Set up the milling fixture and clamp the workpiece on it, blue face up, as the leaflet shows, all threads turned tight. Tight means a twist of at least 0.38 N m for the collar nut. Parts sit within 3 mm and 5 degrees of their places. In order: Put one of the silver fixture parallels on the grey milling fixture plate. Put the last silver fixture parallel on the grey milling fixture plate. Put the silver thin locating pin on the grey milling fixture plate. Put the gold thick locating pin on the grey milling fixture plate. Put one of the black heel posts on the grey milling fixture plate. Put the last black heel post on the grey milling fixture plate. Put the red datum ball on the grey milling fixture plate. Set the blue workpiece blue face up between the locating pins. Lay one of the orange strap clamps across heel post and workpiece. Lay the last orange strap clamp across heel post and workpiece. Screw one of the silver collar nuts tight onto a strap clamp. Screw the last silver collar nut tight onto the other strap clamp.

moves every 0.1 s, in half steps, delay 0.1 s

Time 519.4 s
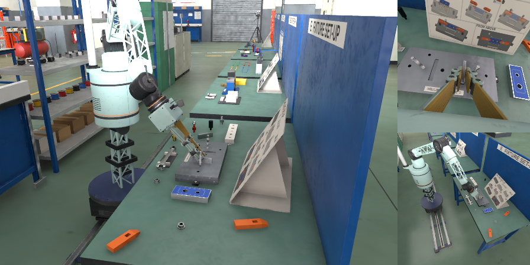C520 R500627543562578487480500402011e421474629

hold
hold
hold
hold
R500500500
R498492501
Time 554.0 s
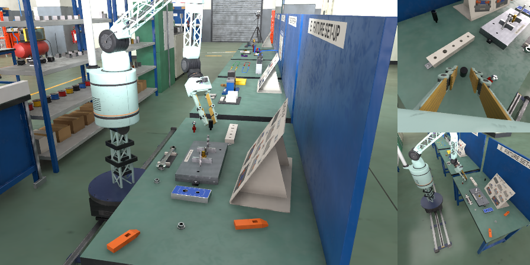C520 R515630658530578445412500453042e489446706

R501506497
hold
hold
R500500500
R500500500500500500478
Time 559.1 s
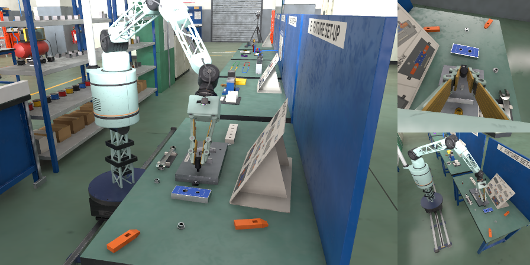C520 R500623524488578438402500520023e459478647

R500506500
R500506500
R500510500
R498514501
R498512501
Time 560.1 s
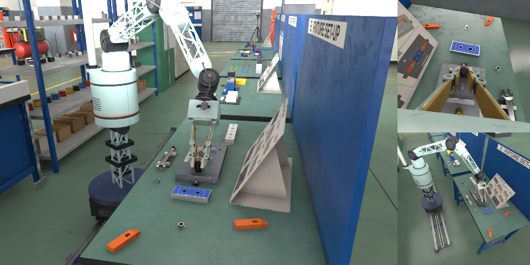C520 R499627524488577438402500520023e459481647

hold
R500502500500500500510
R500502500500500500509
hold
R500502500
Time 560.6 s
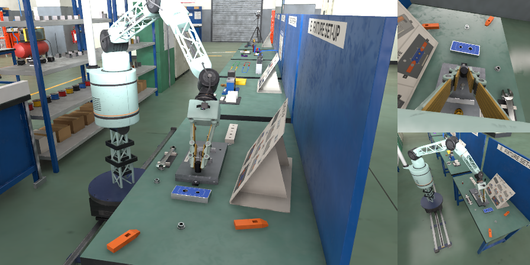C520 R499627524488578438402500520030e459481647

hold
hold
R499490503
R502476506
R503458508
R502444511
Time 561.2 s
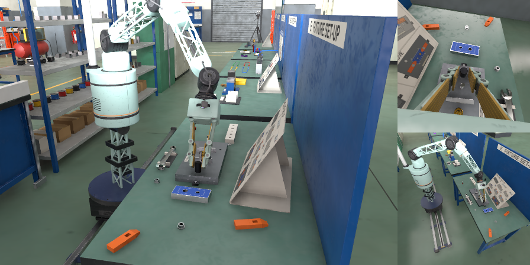C520 R500623525488577438402500520032e459477648

R500428512
R501412509
R499406506
R493406504
R482408505
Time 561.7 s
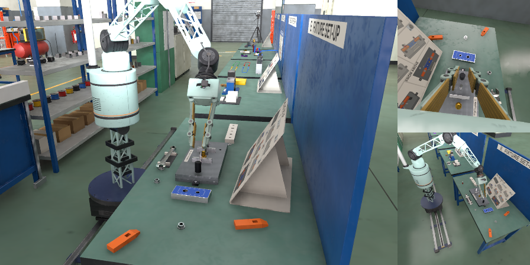C520 R500601527488577438402501520032e455460655

R467410507
R452416510
R443420511
R438428511
R437432512
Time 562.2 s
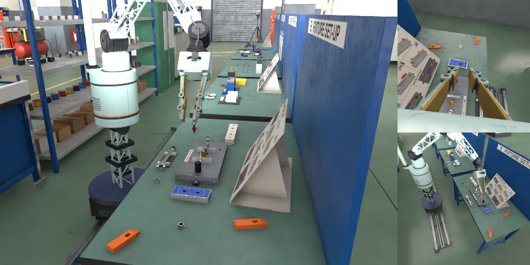C520 R488578529488577438402501519032e443440661

R438438511
R444448510
R453458509
R459464507
R472476504
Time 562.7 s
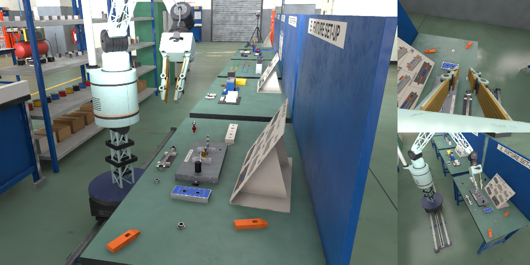C520 R473563532489577438402501519032e432427667

R489490502
hold
hold
hold
B498499502
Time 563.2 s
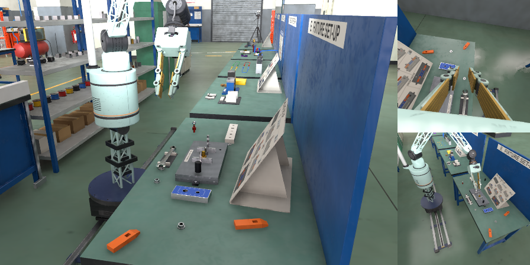C520 R471560533488578438402500520032e432426668

B494496508
B487492517
B480488526
B473483534
B466480541
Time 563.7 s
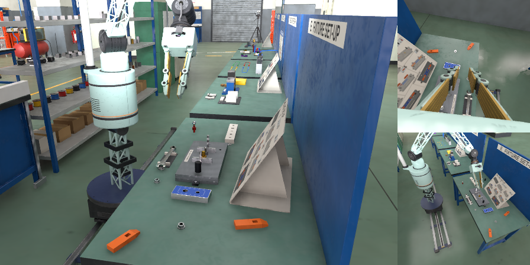C520 R483560532492578437401500514032e437426663

B459478548
B454477554
B448476560
B444477563
B440479565
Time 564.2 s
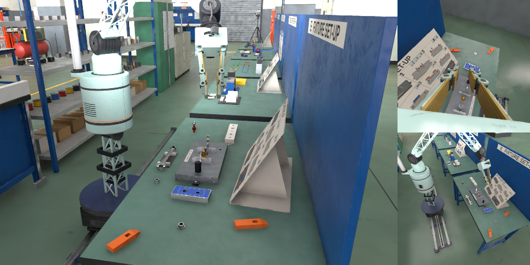C520 R521560534504578437400500494032e450426652

B437482567
B436485568
B437488566
B438492564
B441496561
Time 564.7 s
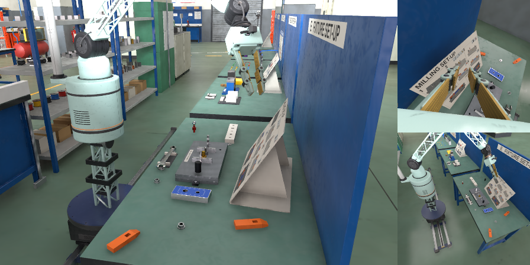C520 R559561546519578440405500469032e459427643

B446498557
B452500551
B458503545
B465504537
B473503529
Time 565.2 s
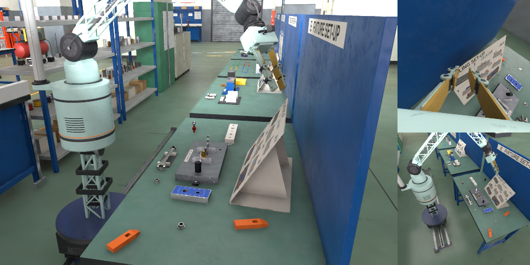C520 R578560564531578445413500451032e461427639

B481503521
B489502513
hold
hold
hold
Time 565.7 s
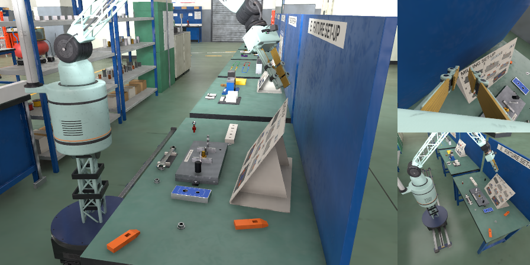C520 R583561570534578447416500446032e461427639

hold
hold
hold
R500502514500498500500
R499508532500496500500
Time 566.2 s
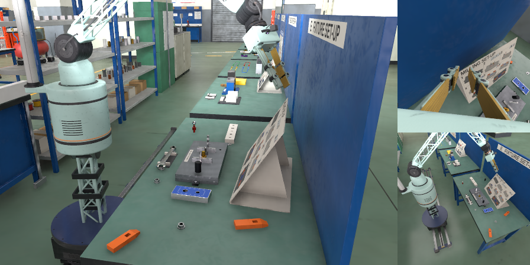C520 R583561570534578447416500446032e460426639

R499524550500492500500
R499544562500488500500
R499562569500484500500
R499570577501482502500
R499574579501482502500
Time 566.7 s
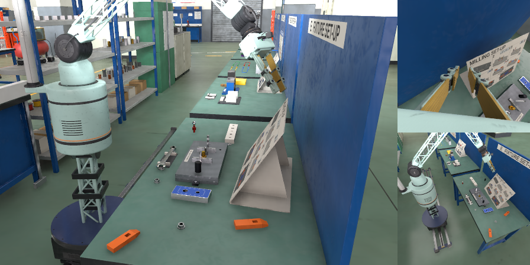C520 R582572586540577451423500437032e463428646

R499576579503482501500
R499576577503480501500
R499580572503480501500
R500586567503482501500
R500586559503482501500
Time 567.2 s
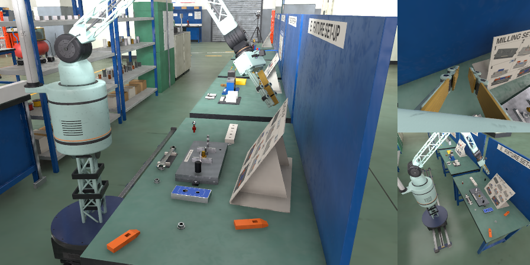C520 R582591605547578458433499425032e469434651

R502586548503482501500
R505580537503484501500
R504570521503486501500
R505558508503488501500
R507542500
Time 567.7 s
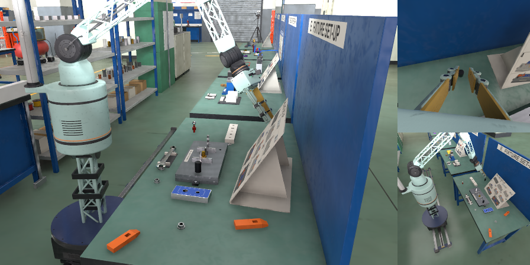C520 R583615618552578466446499416032e480448653

R503530498
R502514499
hold
hold
R504510500500500500510
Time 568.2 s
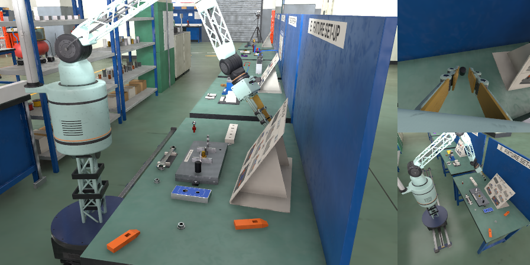C520 R584620617552579467447500415032e482451652

R509522496
R513530494
R515528493
R514526496
R509526496
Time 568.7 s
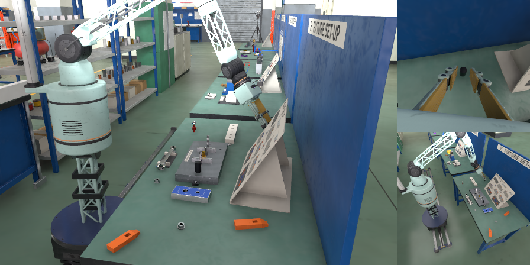C520 R587627616552579467447499415042e486458651

R507516496
R505510497
R503506498
hold
R500500500
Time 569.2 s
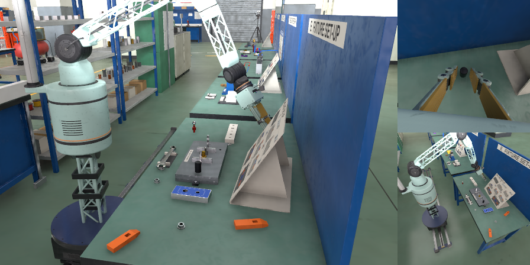C520 R588631615552579467447500415042e487461650

hold
R500500500500500500478
hold
hold
hold
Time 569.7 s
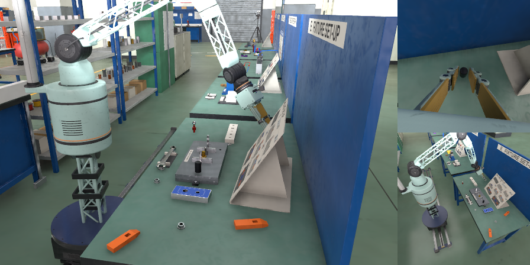C520 R588630615552579467447500415023e487461650

R500498500
R498488501
R497472499500500500496
R488454496500502500500
R473446491500506500500
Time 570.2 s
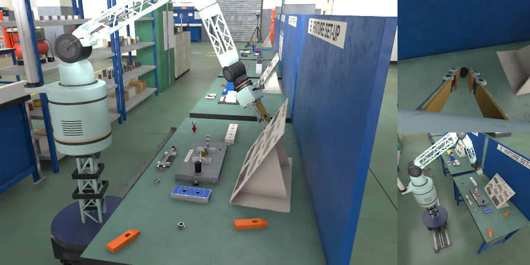C520 R588626615552579467447500415023e485456651

R446448482500510500500
R424460475500512500500
R411474469499512503500
R405486466499512503500
R401494464499514503500
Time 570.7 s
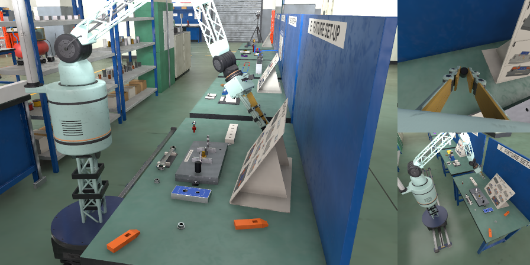C520 R570615609551578463440501420023e475442648

R402500466499516503500
R402502466498516504500
R401502464498514504500
R402502466498514504500
R402502466498516504500
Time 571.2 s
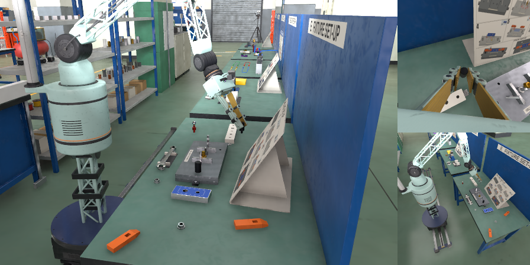C520 R543615600547578458432502427023e469435642

R402504466499516503500
R405506466499514503500
R414508470498512504500
R426510474498512504500
R445516481499510503500
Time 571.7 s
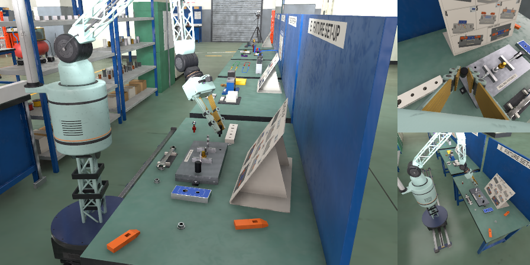C520 R518616592542578453424501435023e466433636

R463524486499506503500
R480526491499504503500
R493524497
hold
R501504502
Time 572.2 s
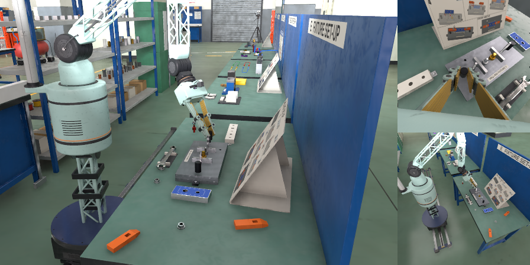C520 R511622589539578452422500438023e469438633

hold
hold
hold
hold
hold
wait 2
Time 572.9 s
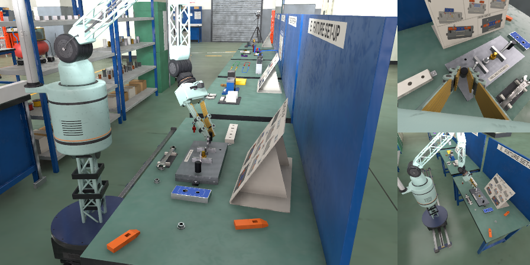C520 R511622589538579452422500438023e469438633

R499502498
R499504498
R499506498
R498504501
R498504501
R500506500
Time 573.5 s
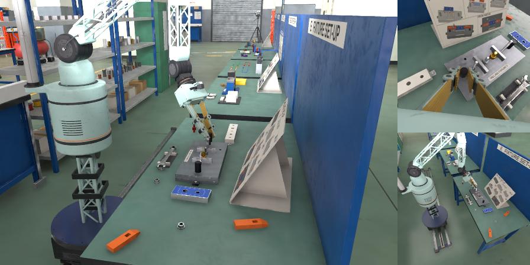C520 R511623589538579452422500438023e470439633

R500510500
R500514500
R500512500
R500508500
R500504500
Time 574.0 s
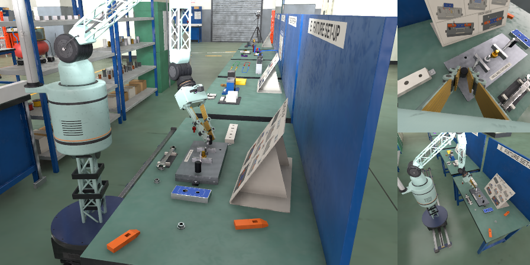C520 R511626589538579451422500438023e472442632

R500506500
hold
hold
hold
R500502500500500500515
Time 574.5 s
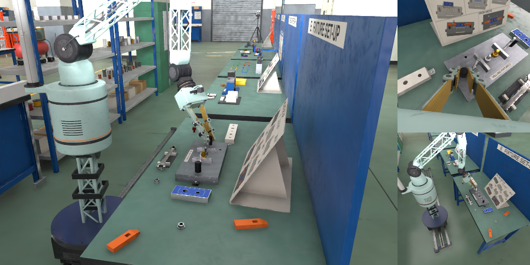C520 R511627589538578451422500438023e472442632

hold
hold
hold
R498490501
R494472506
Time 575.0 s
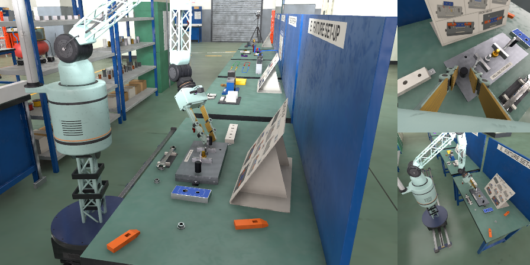C520 R511627589539578451422500438038e472443632

R491454515
R487442528
R482448550501504502500
R474466578501508502500
R470484598499508503500
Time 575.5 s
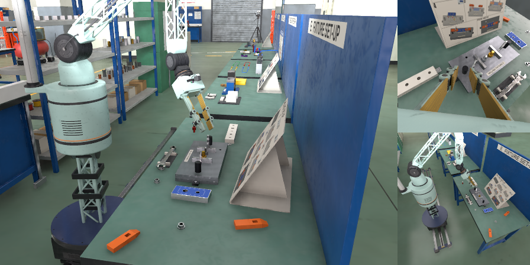C520 R506614601538579451420501440038e464429644

R470494602499510503500
R472498604501510502500
R471502607501508502500
R470502605499508503500
R470504605499510503500
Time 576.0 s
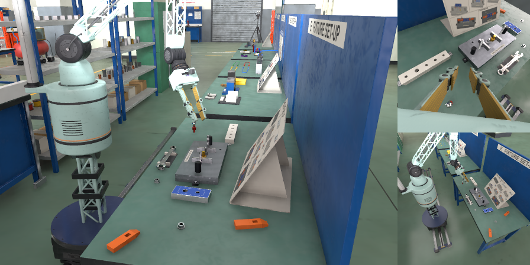C520 R498612629534579448416501446038e466428673

R471508599502510503500
R473512591502508503500
R479518575502506503500
R486526559502506503500
R492530536
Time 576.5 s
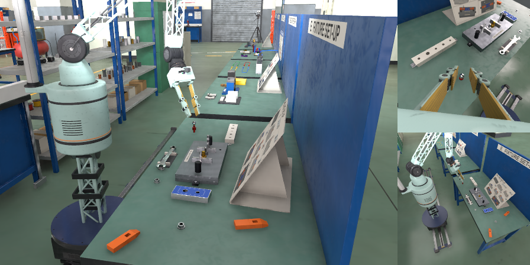C520 R492616652529579446412500452038e465431697

R499530513
R502522499503500501500
R501510497
R500502500
hold
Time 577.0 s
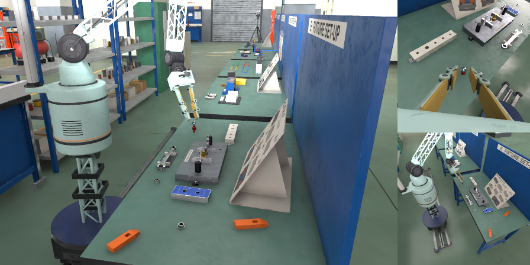C520 R491621653528580447412500453038e468435699

hold
R502510496
R503522491
R506530487
R506530487
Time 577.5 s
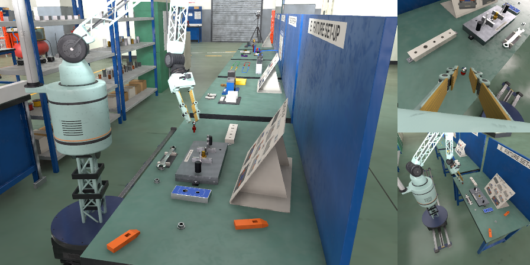C520 R492625651528580447412500453038e472439697

R507528488
R506524491
R503518493
R501512494
R501506497
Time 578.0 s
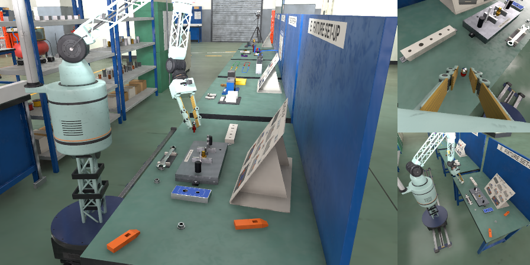C520 R494631649528580447412500453038e477445695

hold
hold
hold
R500500500500500500478
hold
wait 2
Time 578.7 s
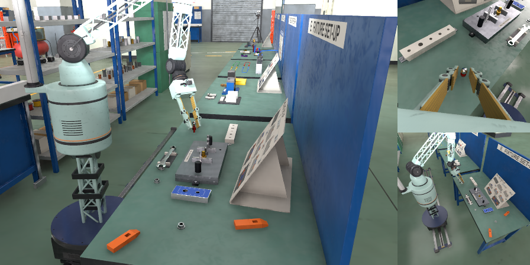C520 R494631649528580447412500453033e477446695

hold
hold
R500490500
R500476500
R502458496
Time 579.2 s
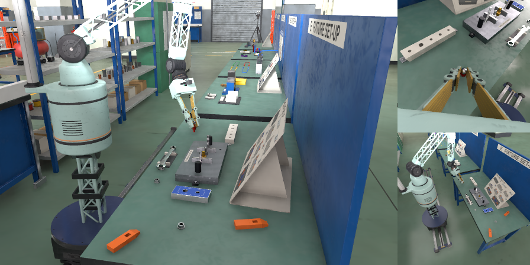C520 R494629649528580447412500453019e475443695

R504440488500502500500
R511430469500506500500
R520430447500510500500
R530444424498514501500
R535460411498514501500
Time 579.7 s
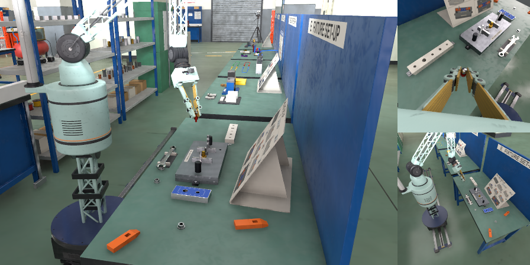C520 R497613640526580446410500457019e465429686

R538476404497514499500
R541488400496512498500
R541494400496512498500
R541498400498512497500
R541498400498512497500
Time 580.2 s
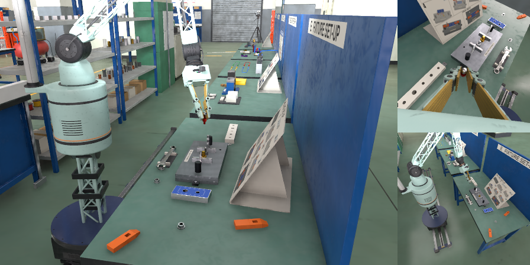C520 R509608611516581444404499471019e464426660

R541500400496510498500
R539506401496510498500
R539510401496512498500
R536518408496512498500
R532530420498510497500
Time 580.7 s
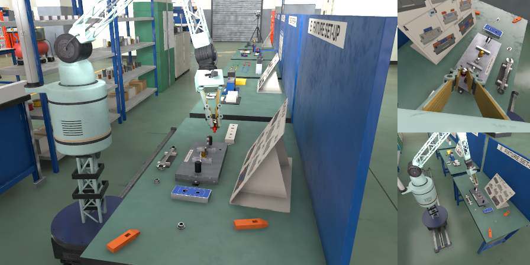C520 R519611583509581442401498483019e467433642

R524538442495506496500
R514546467
R507542486
R502534496
R499522503
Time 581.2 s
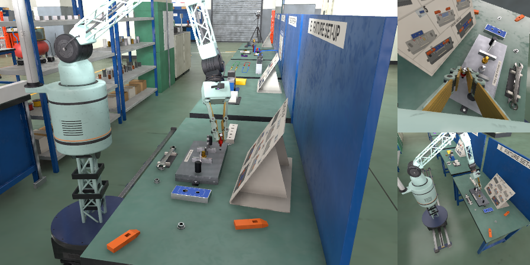C520 R523621574508580440401500486019e474444636

R499510503
hold
hold
hold
R499504503
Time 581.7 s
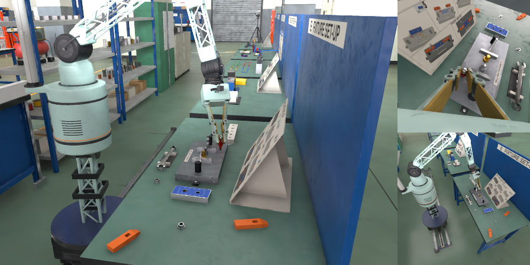C520 R523622574509580440401500486019e475445636

R498506504
R499506503
R500504500
R500506500
R500508500
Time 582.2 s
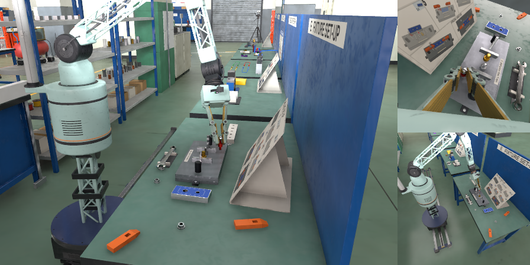C520 R523624575509580440401500486019e475446636

R500510500
R500514500
R498512501
R500510500
R500506500
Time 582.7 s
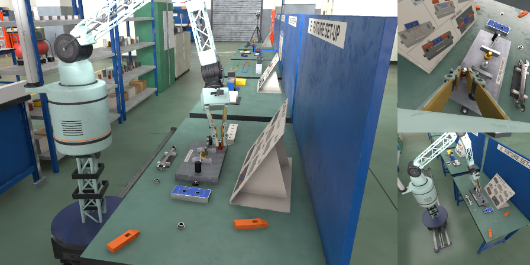C520 R523627575509579440401500486019e477449635

R500506500
hold
hold
hold
R500502500502500499510
R500502500503500501509
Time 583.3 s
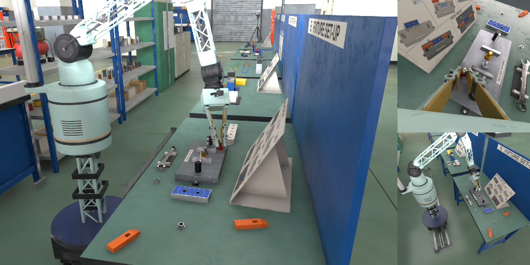C520 R523627575509579440401500486019e477449635

hold
R500502500500500500500
hold
hold
R499490503
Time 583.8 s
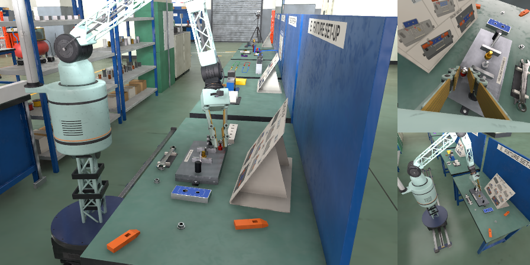C520 R523628575509580440401500486028e477449635

R500474507
R499454513
R498438515
R494430506504498502500
R488434489508490505500
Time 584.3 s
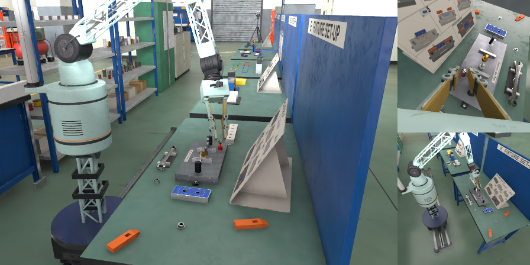C520 R523614578509580441401500484028e470438638

R477452460513482509500
R466474432516478511500
R462490411521474510500
R459498403522470508500
R456498402519468504500
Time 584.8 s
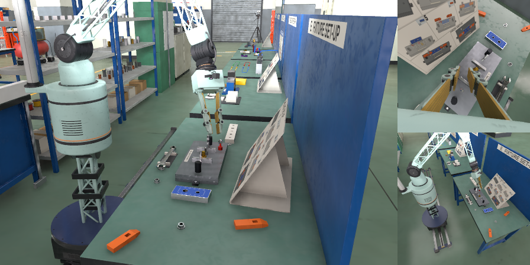C520 R515607562513588454406495465028e457428624

R457500404515468502500
R458500406512468497500
R459498407508468495500
R463496417506470494500
R474498438503478493500
